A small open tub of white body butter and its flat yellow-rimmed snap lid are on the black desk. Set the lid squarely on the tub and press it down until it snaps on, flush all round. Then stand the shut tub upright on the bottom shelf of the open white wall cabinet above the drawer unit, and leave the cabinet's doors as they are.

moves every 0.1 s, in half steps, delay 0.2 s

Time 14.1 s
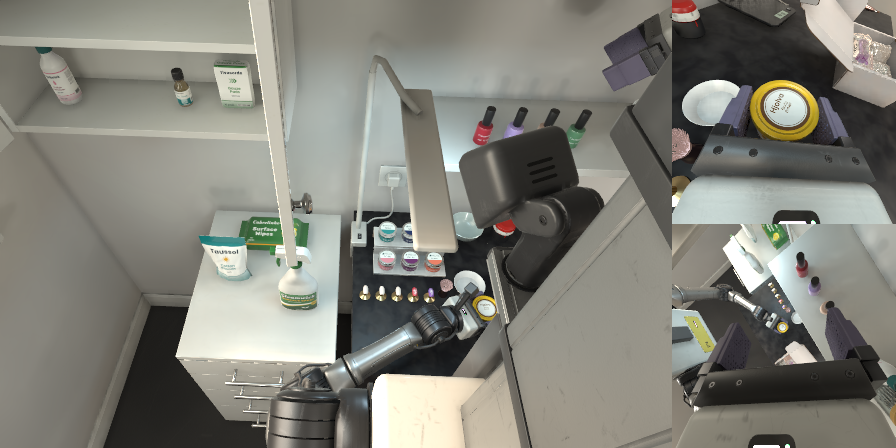C552 R614596407439576520544512589094e666608336 L602745373590526535537500407071e489743319

hold
hold
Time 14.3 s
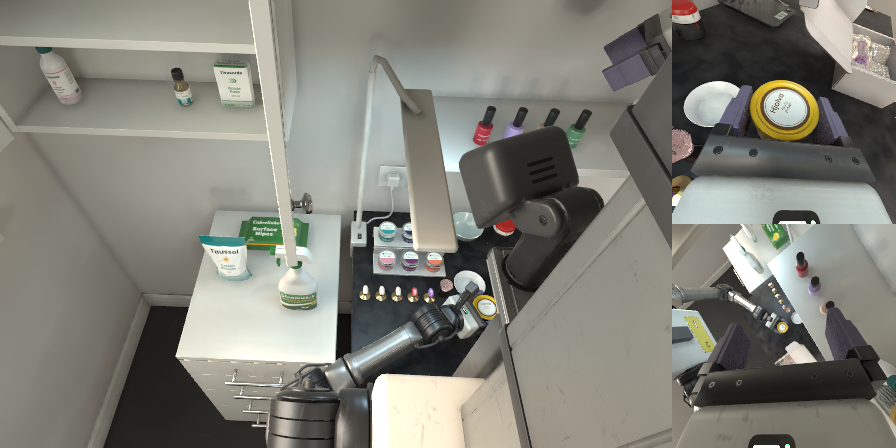C552 R614596407439576520544512589094e666608336 L602744373590526535537500407071e489743319

L486482496500506500500
L470464491500514500500
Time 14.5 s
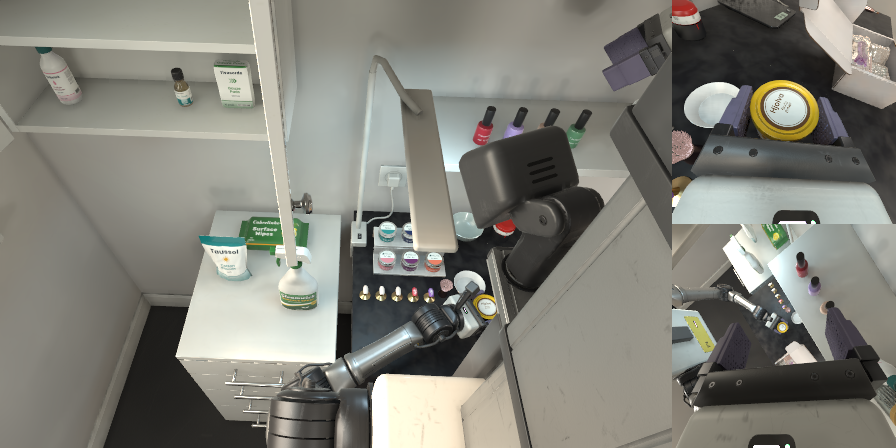C552 R614596407439576520544512589094e666608336 L602744373590526535537500407071e489743319

L449452488500520500500
L433448485500522500500
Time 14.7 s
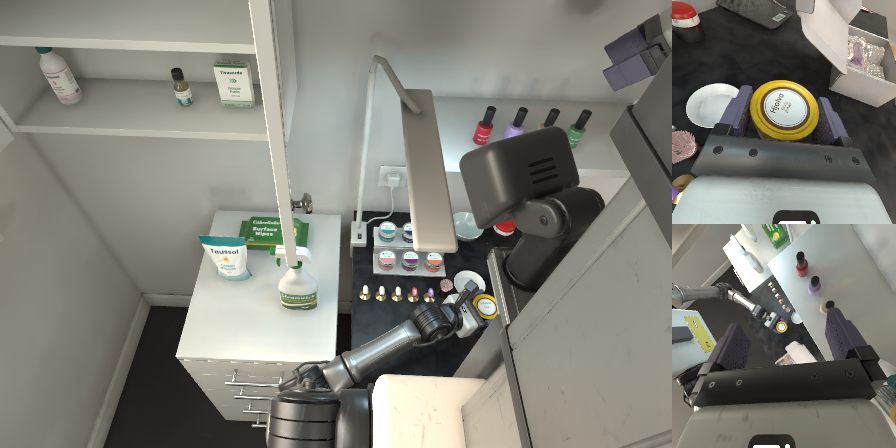C552 R614596407439576520544512589094e666608336 L601741372591526533534500406071e487742320

L417452480500522500500
L406460477500520500500e385438540
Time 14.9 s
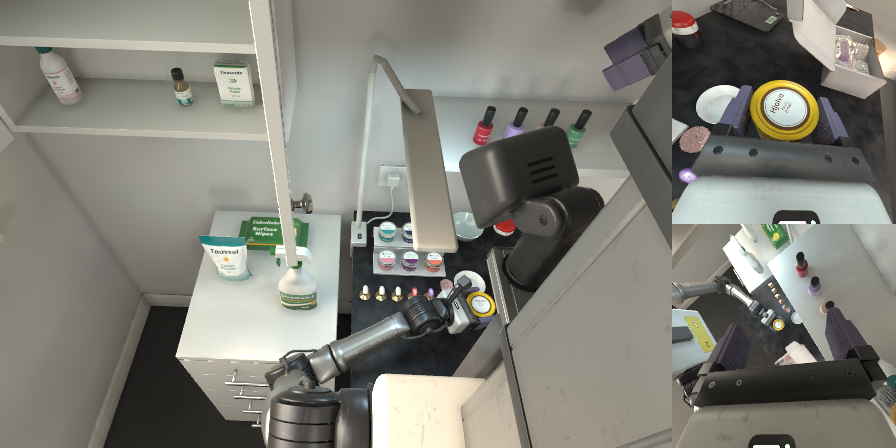C552 R614596407439576520544512589094e666608336 L594736371593526526527500404071e480739325

L399468477500516500500e382434527
L398474480500512500500e385428514
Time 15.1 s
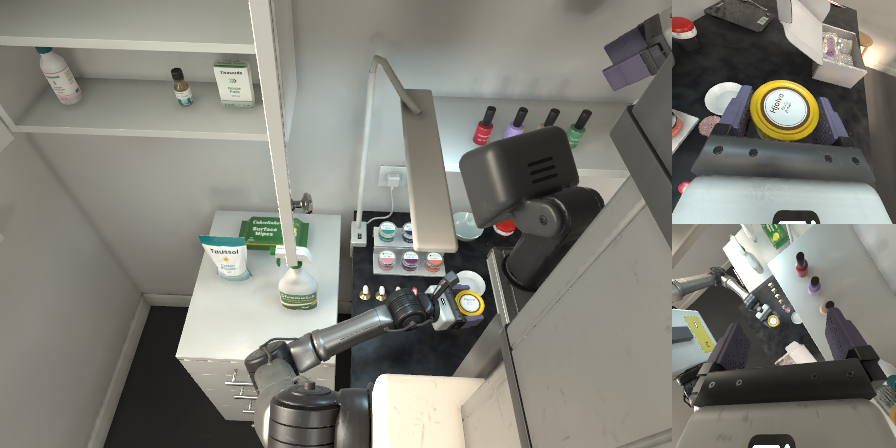C552 R614596407439576520544512589094e666608336 L585731368595526518519500402071e469734330

L398478480500510500500
L395482480500510500500
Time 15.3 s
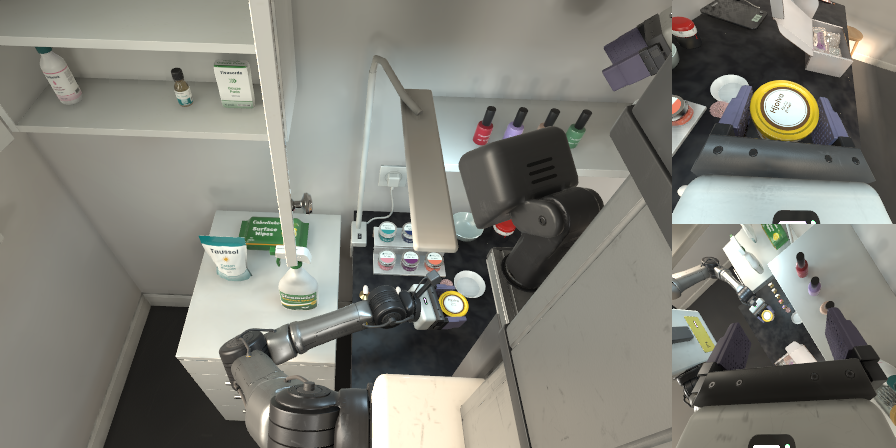C552 R614596407439576520544512589094e666608336 L574728366596526513514500401071e456727333

L395484480500508500500
L395484483500506500500
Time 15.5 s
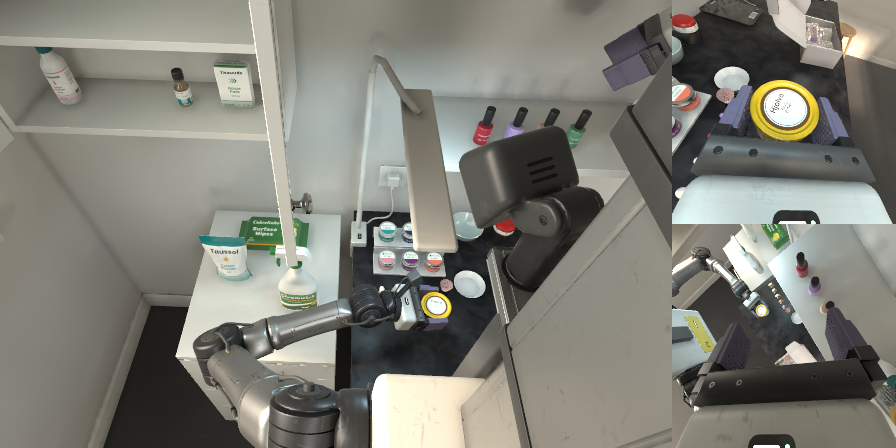C552 R614595407439576520544512589094e666608336 L563725363596526510510500401071e444719333

L395486483
L394486484499504498500
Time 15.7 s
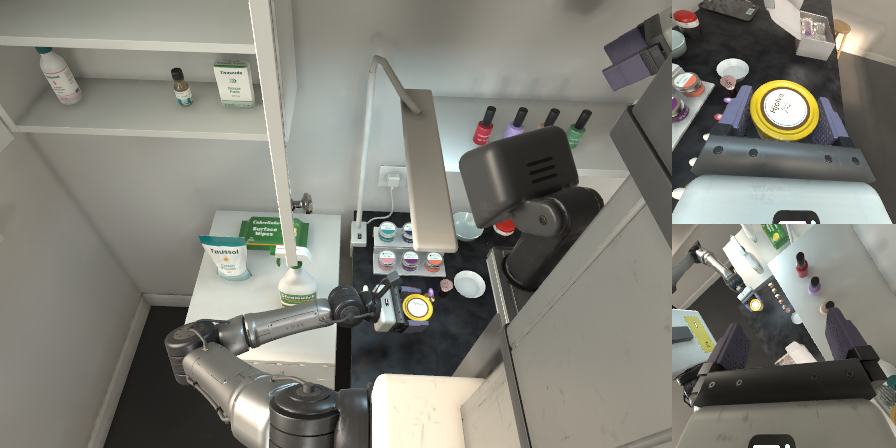C552 R614596407438576520544512589094e666608336 L551724361596526507508500400071e432710331

L395488485
L395486485502502499500
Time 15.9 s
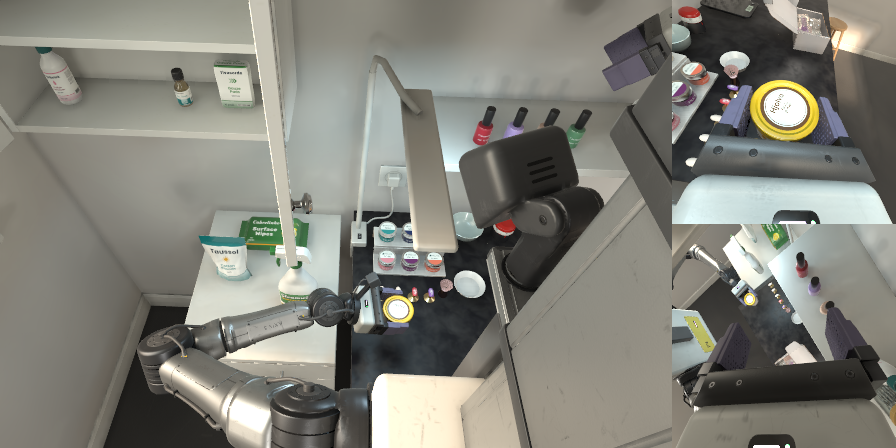C552 R614596407439576520544512589094e666608336 L539722359596526506507500400071e423703325

L393486487
L395486488500498500500
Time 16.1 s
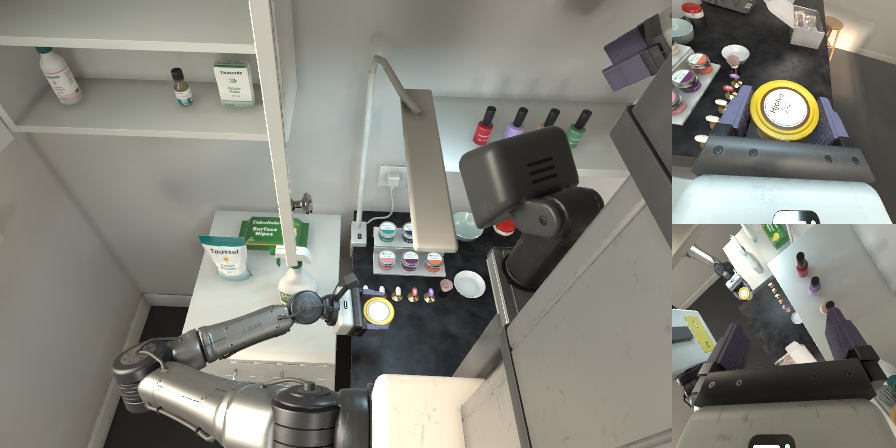C552 R614596407439576520544512589094e666608336 L528721357596526505505500400071e416699316

L394486491
L394486494500498500500
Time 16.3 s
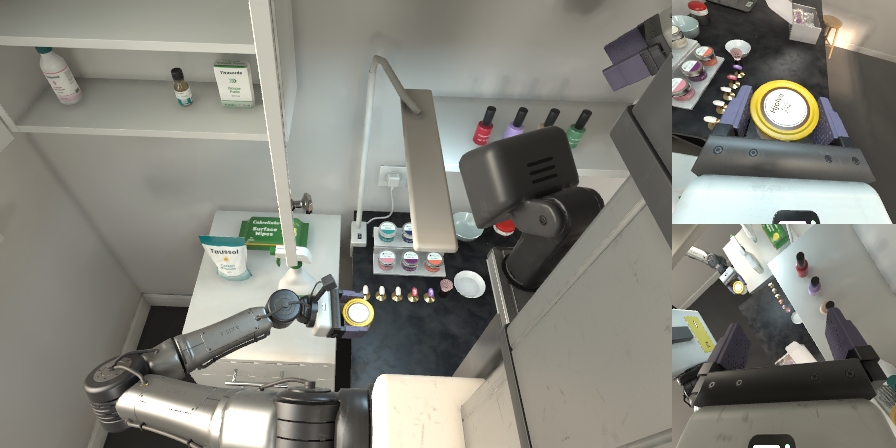C552 R614596407438576520544512589094e666608336 L516719356596526505505500400071e409692307

L394484494500496500500
L392482495500494500500
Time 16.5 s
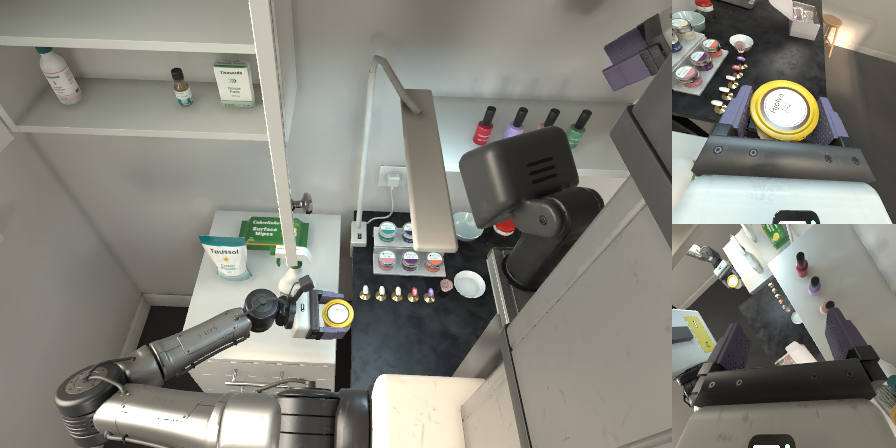C552 R614596407438576520544512589094e666608336 L505717355596526506506500400071e405684299

L393478499500494500500
L396474503502492499500e498376494
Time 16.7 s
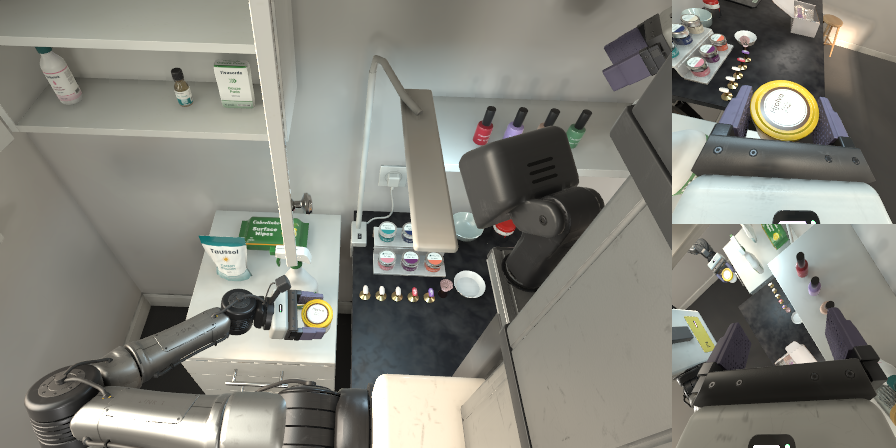C552 R614596407439576520544512589094e666608336 L493715354596526508508500400071e401672295

L397472504502490499500e505396491
L397472507500488500500e508412488
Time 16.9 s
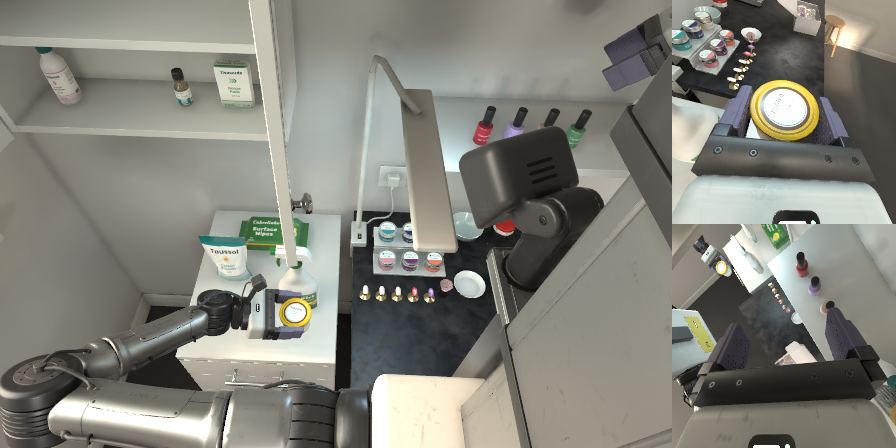C552 R614596407438576520544512589094e666608336 L482713353596526510511500401071e400657294

L397468510500488500500
L398464514500486500500
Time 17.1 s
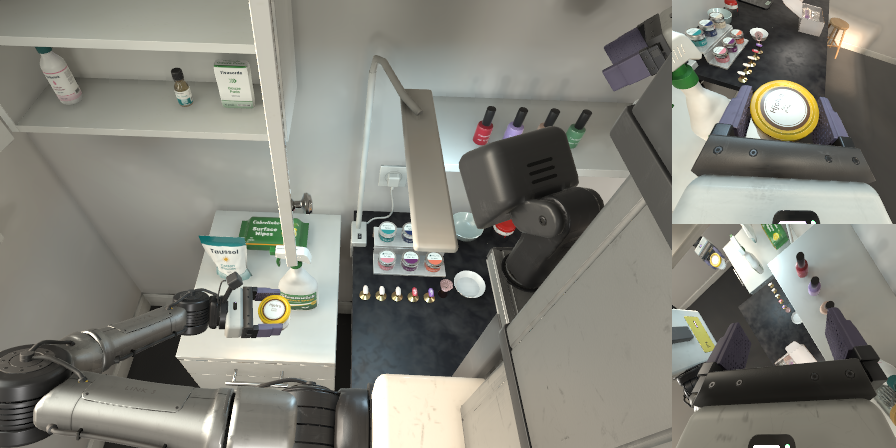C552 R614596407439576520544512589094e666608336 L471710354596526514515500401071e400645293

L402460519500482500500
L405456523500480500500
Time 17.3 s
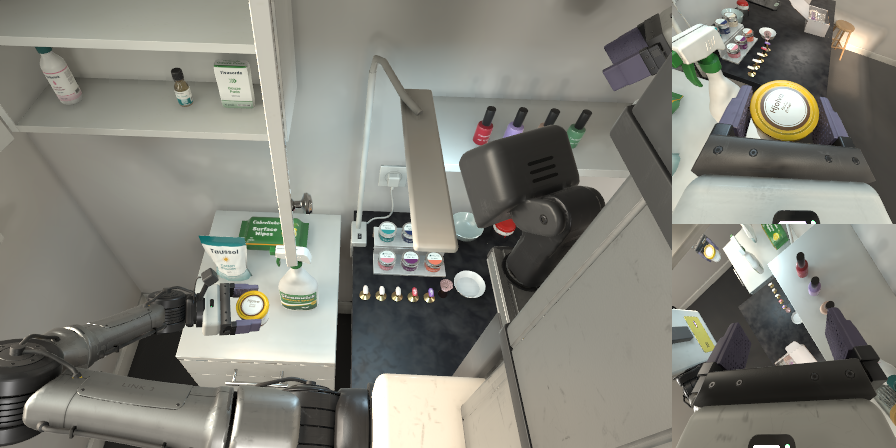C552 R614596407439576520544512589094e666608336 L459706355595526519520500402071e401637291

L408450529500480500500
L411446534500478500500e512464490
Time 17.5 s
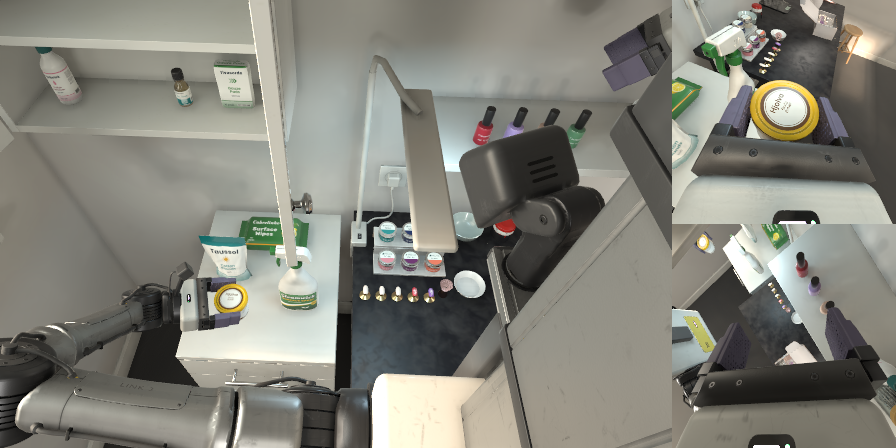C552 R614596407439576520544512589094e666608336 L449701357593526526527500404071e402631289

L416442540500474500500e512466493
L420438545500472500500
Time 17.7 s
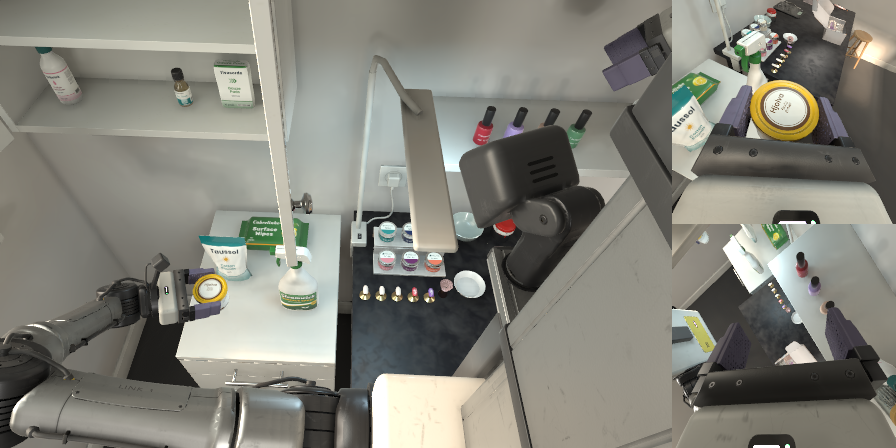C552 R614596407439576520544512589094e666608336 L438696360591526533534500406071e403627287

L427434550500470500500
L432432553500470500500
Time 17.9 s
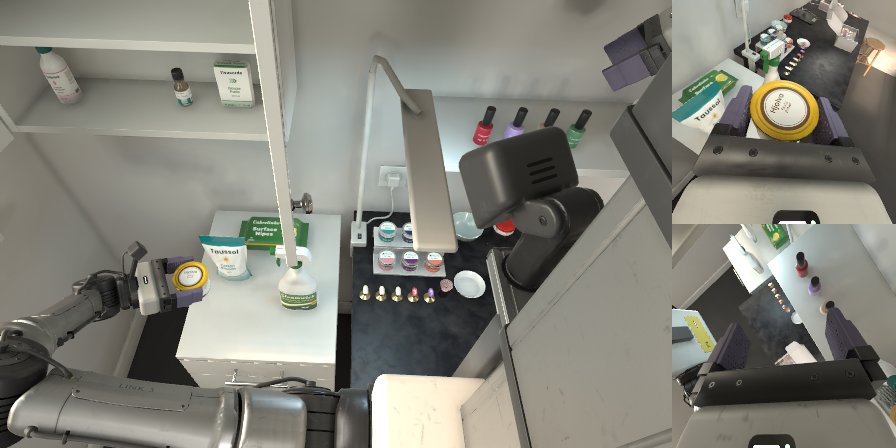C552 R614596407439576520544512589094e666608336 L429689365587526542544500410071e405623287

L436430558500468500500
L440428562500468500500e511476504
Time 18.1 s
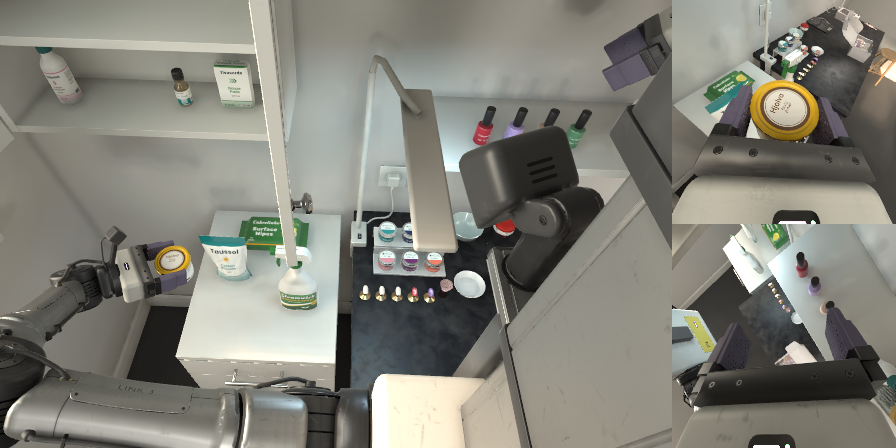C552 R614596407439576520544512589094e666608336 L421682370582526552553500415071e406621285

L444430564500466500500e510476510
L446430567500464500500e510480510
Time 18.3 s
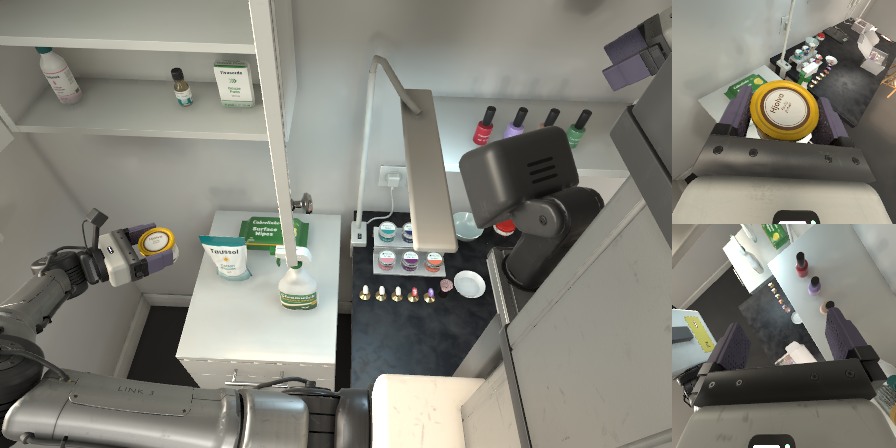C552 R614596407439576520544512589094e666608336 L416676375577526559561500421071e407619285

L448430569500464500500e510482512
L449430570500466500500e511482520
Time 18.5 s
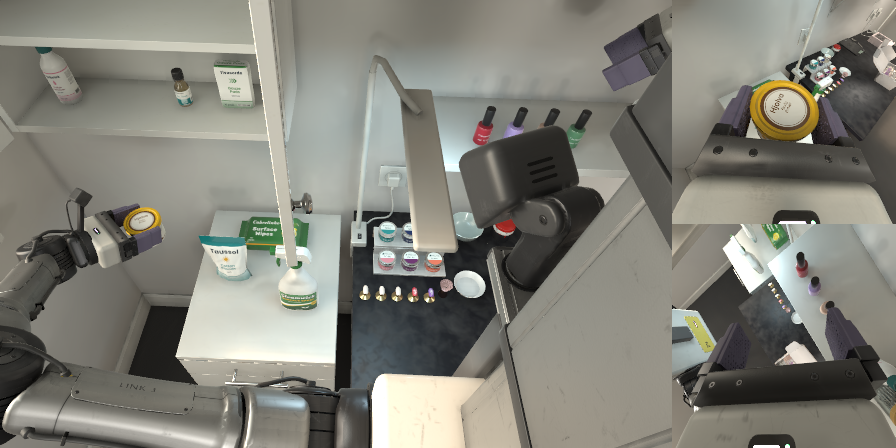C552 R614595407439576520544512589094e666608336 L408666384566526570573500431071e408616286

L449430570500464500500e513478525
L450432572500462500500e517476533
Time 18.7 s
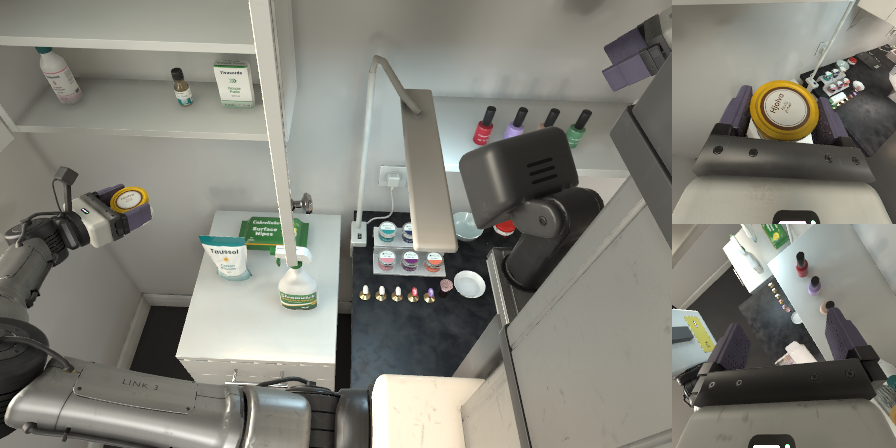C552 R614596407439576520544512589094e666608336 L402658391557526578581500441071e409614287

L449436573501464502500e517478540
L449438573501464502500e521478548
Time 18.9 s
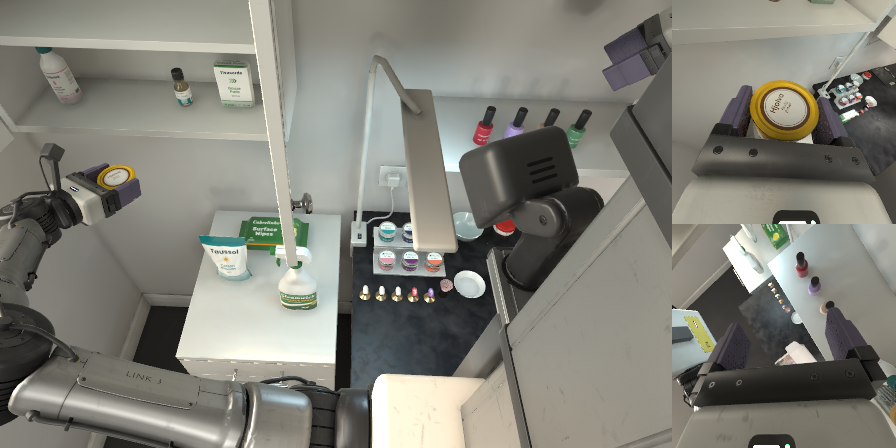C552 R614596407439576520544512589094e666608336 L396651399546526585588500453071e410612290

L455444565500466500500
L462454555500472500500
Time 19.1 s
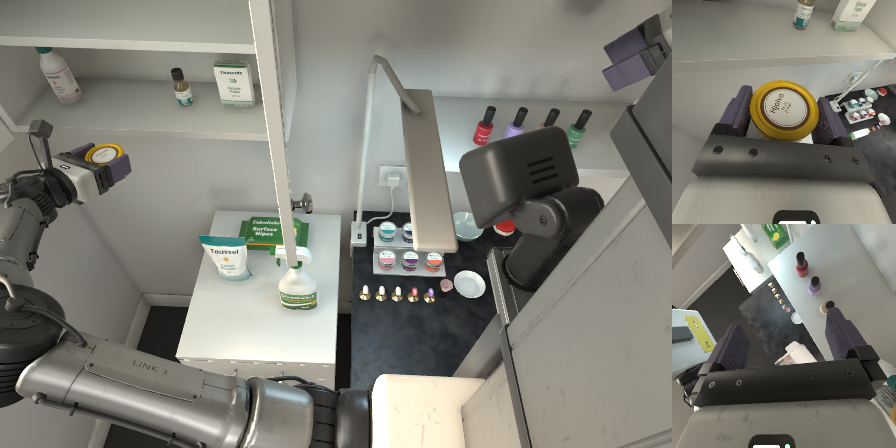C552 R614596407439576520544512589094e666608336 L391643407534526590594500465071e412609295

L471468540500480500500
L480480526500486500500
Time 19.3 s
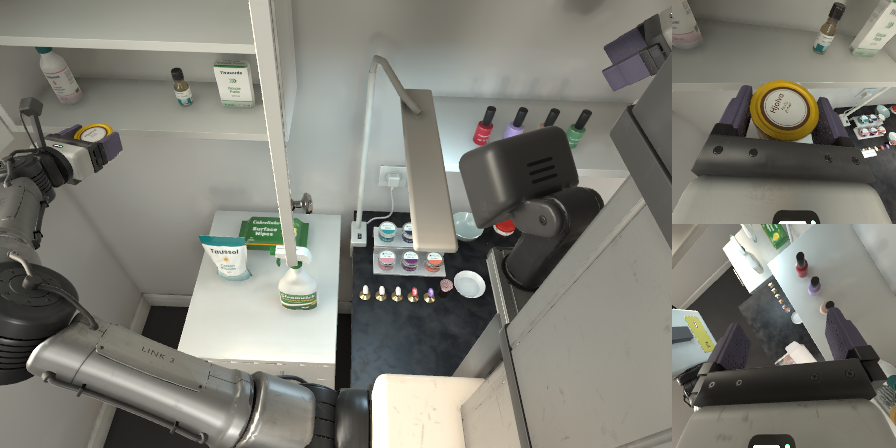C552 R614596407439576520544512589094e666608336 L387639412525526593596500474071e415607300

L487492513500492500500
L495496504
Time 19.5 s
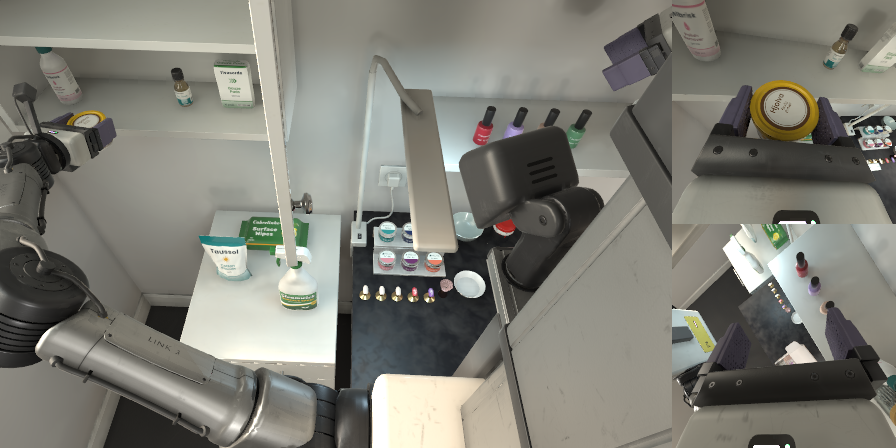C552 R614596407439576520544512589094e666608336 L383634417517526595598500483071e417606304

L498498501
hold
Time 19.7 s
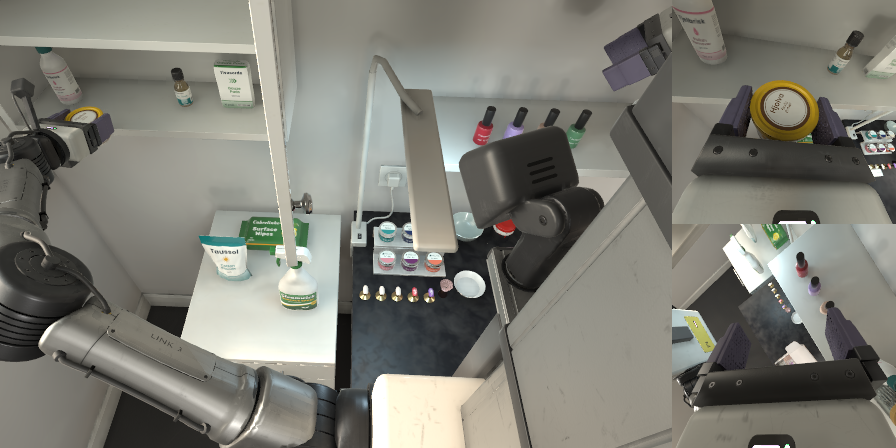C552 R614596407439576520544512589094e666608336 L382633418515526595599500485071e417605306

hold
hold
L502502519
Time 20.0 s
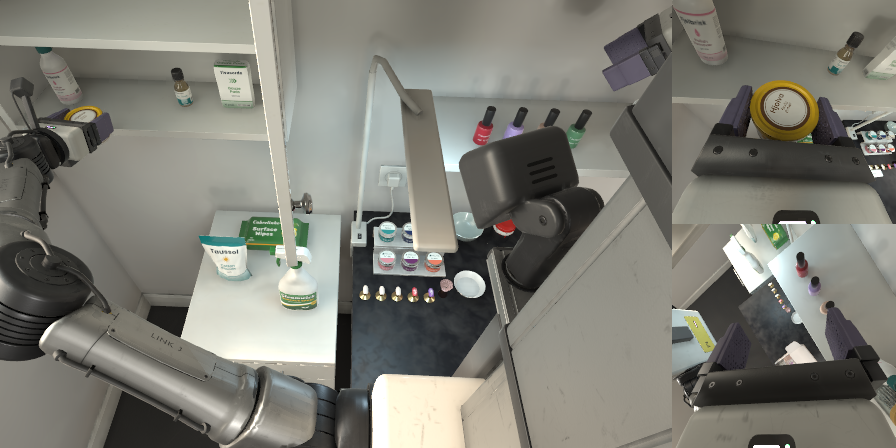C552 R614596407439576520544512589094e666608336 L382633418515526595599500485071e417605306

L506504539
L510504556
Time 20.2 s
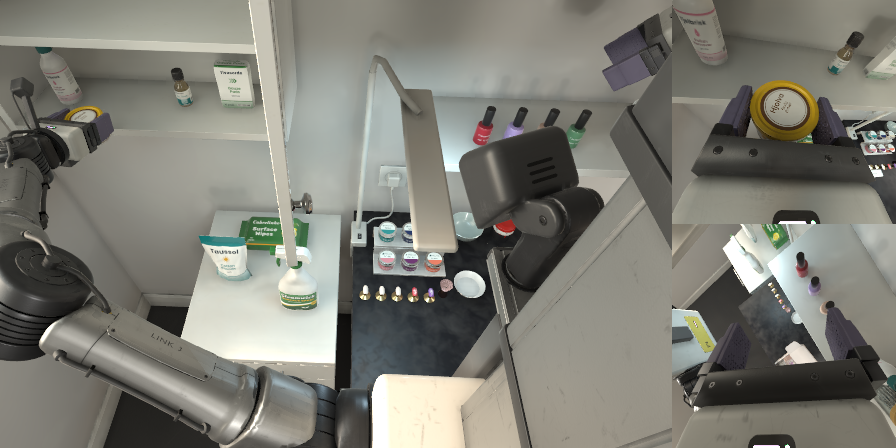C552 R614596407439576520544512589094e666608336 L382633419515526595599500485071e417605306

L512504568e519516567
L513504572e525520575
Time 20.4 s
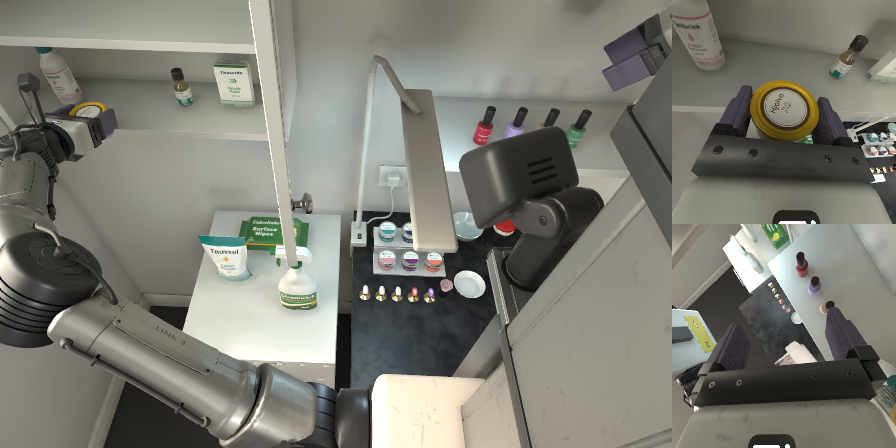C552 R614596407439576520544512589094e666608336 L383634424515526595599500485071e418607310

L512506571e525526575
L511506561
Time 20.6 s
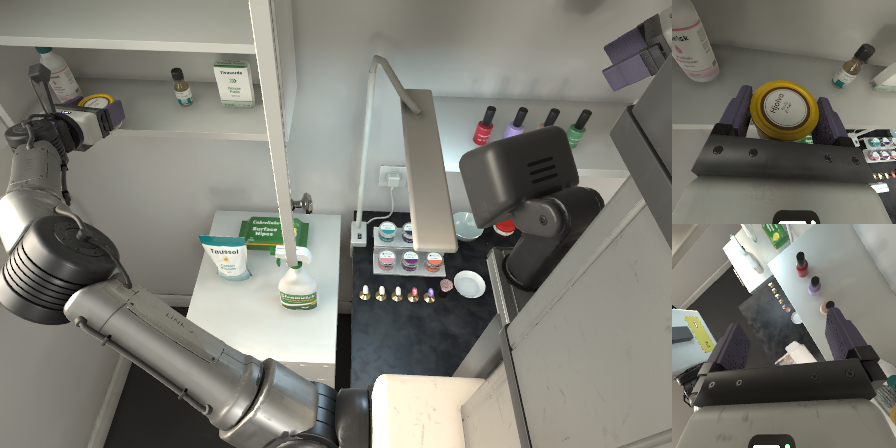C552 R614596407439576520544512589094e666608336 L384634432515526595599500484071e420608318

L508508548
L505510535
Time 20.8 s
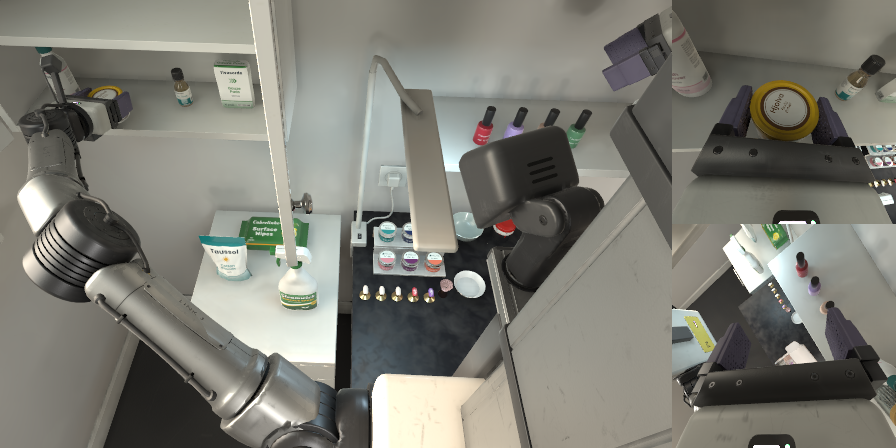C552 R614596407439576520544512589094e666608336 L385635440515526595599500484071e423611326

L503512526
L501512514
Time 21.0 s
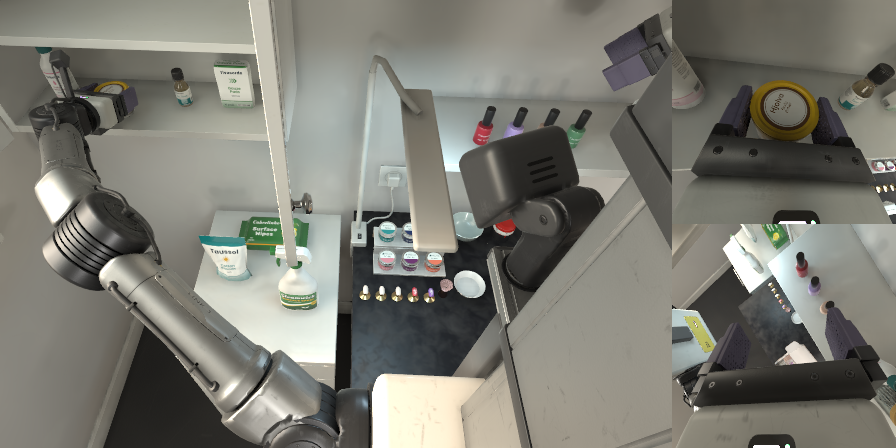C552 R614596407439576520544512589094e666608336 L386636444515526595599500485071e425614332

L501510507
L498508501
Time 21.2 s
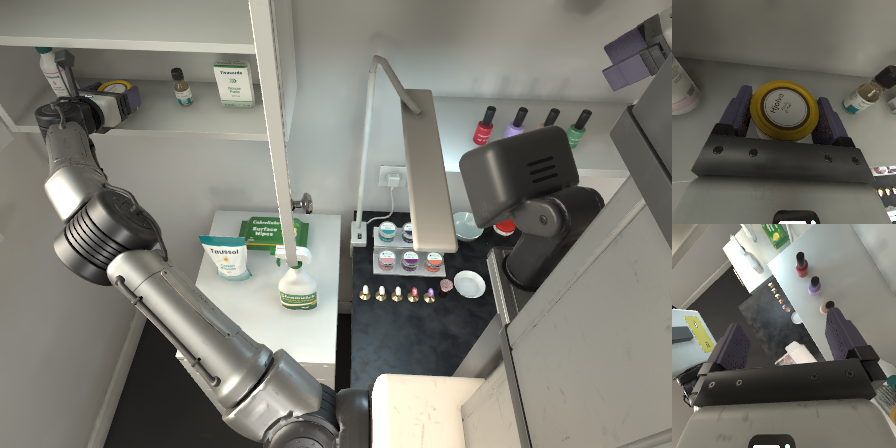C552 R614596407439576520544512589094e666608336 L386638447515526595599500485071e426617335

hold
hold
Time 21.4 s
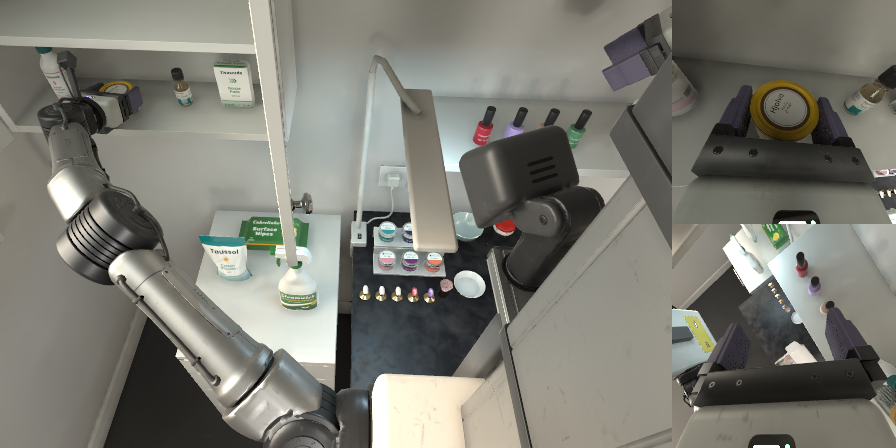C552 R614596407439576520544512589094e666608336 L386638447515526596599500485071e426618336

L500502497
L502500499500500500523
hold
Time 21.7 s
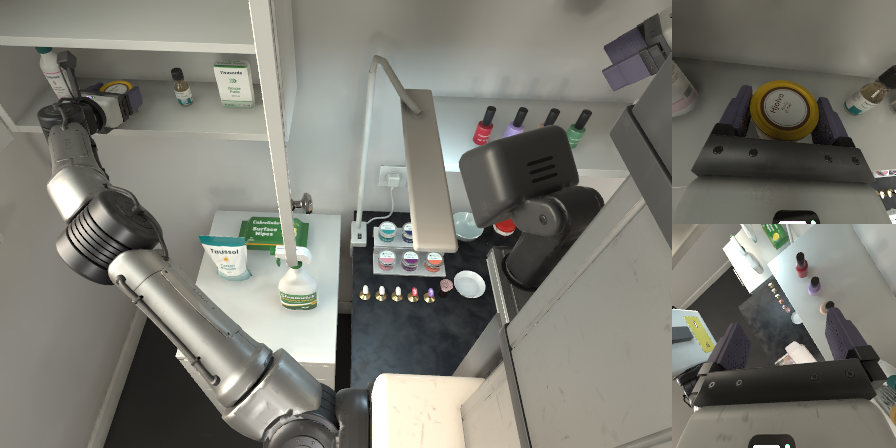C552 R614596407439576520544512589094e666608336 L386638447515525596599500485071e425618336

L500500500
hold
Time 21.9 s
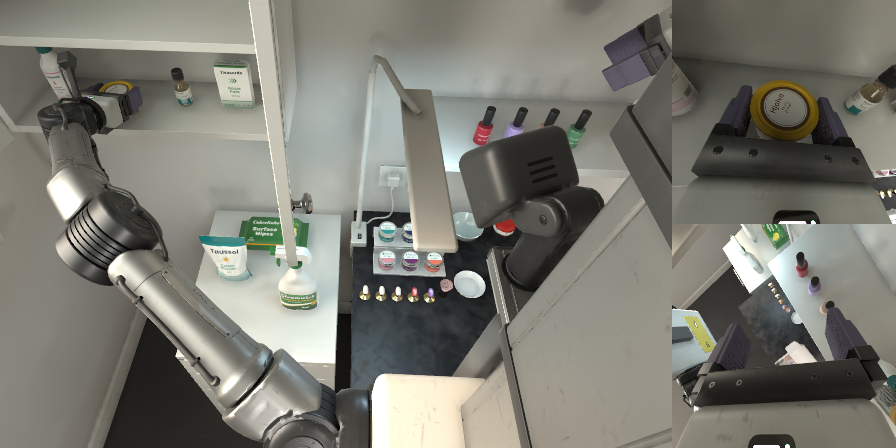C552 R614596407439576520544512589094e666608336 L387638447515525596599500485071e425618336

hold
hold
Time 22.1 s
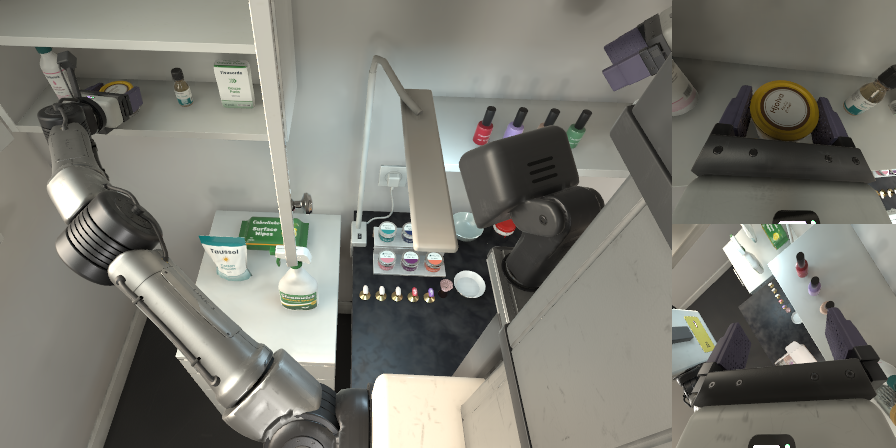C552 R614596407439576520544512589094e666608336 L387638447515525596599500485072e425618336

hold
hold
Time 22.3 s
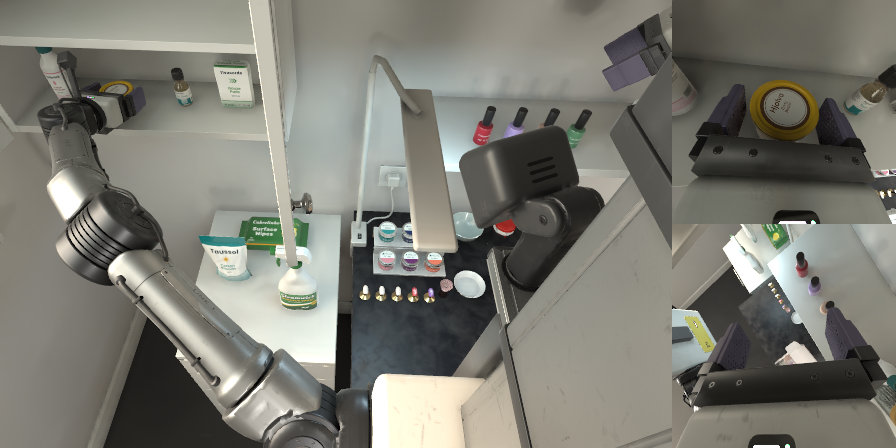C552 R614596407439576520544512589094e666608336 L387638447515525596599500485090e425618336

L499500496
L496498483
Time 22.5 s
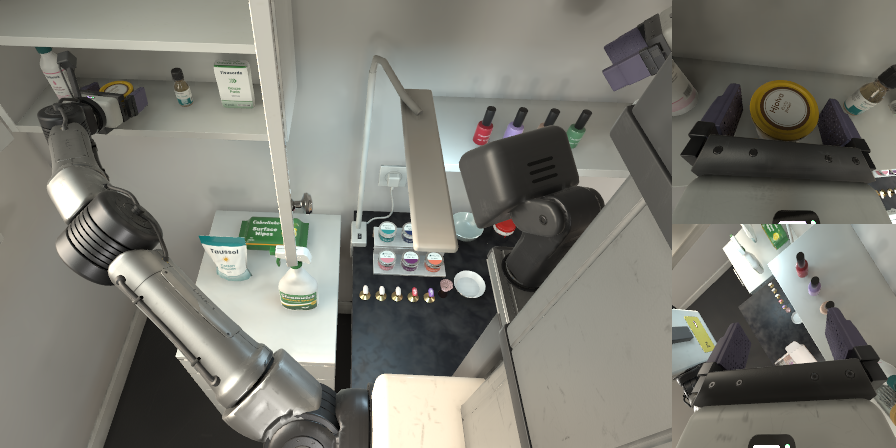C552 R614596407439576520544512589094e666608336 L387638447515525596599500485094e425618336

L494498464
L488498445
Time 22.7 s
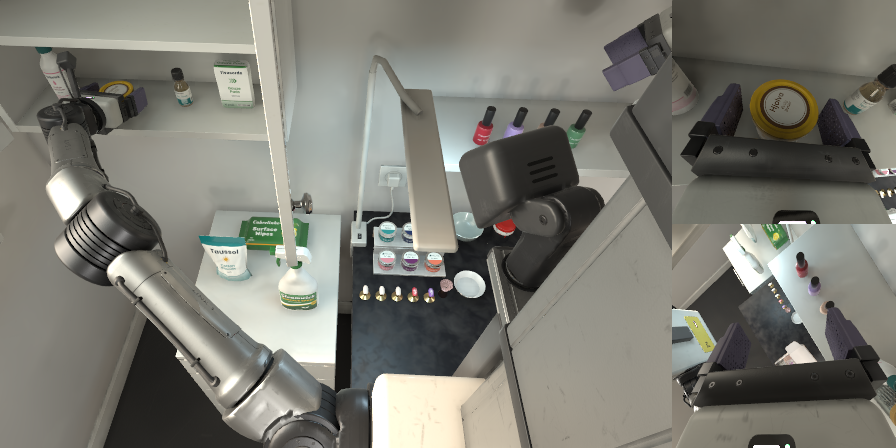C552 R614596407439576520544512589094e666608336 L387638447515525596599500485094e425618336

L488496432
L488496422e478466420
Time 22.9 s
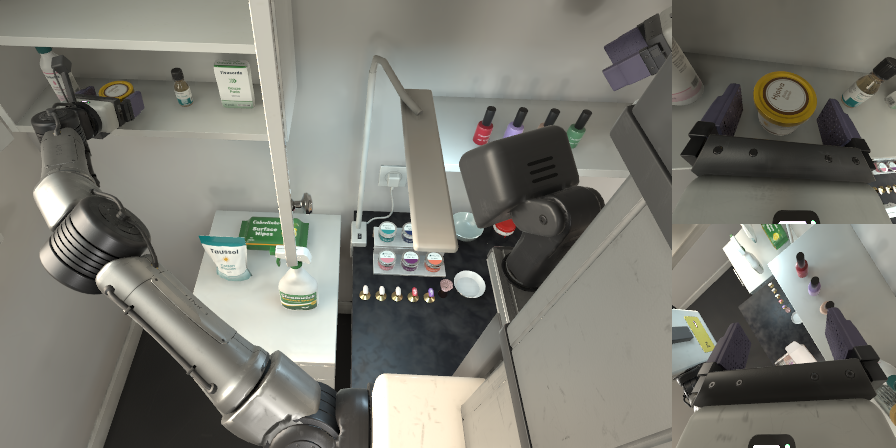C552 R614596407439576520544512589094e666608336 L386638442515525596599500485094e423615331

L487496418e480470418
L487496425
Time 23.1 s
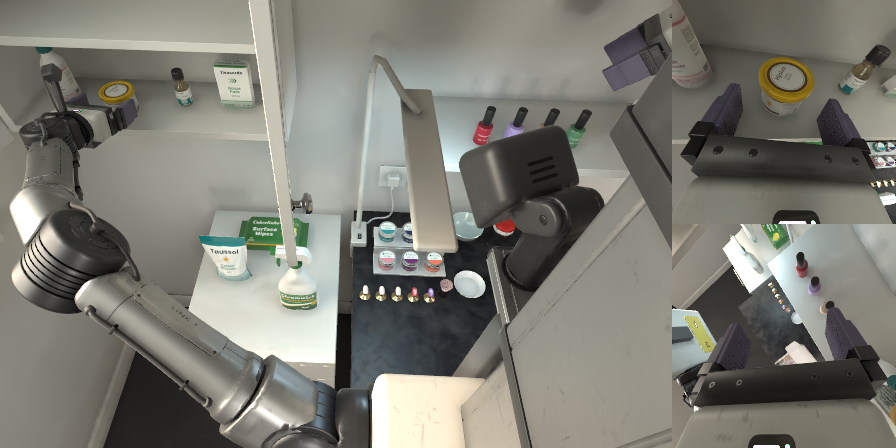C552 R614596407439576520544512589094e666608336 L384637434515525596599500485094e420612323

L489496436
L492496452
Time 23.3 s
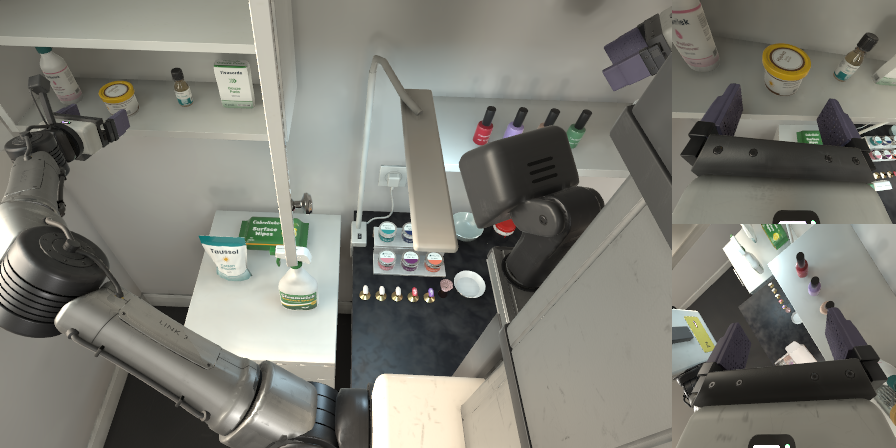C552 R614596407438576520544512589094e666608336 L383637425515525596599500485094e418609314

L495498468
L497500484
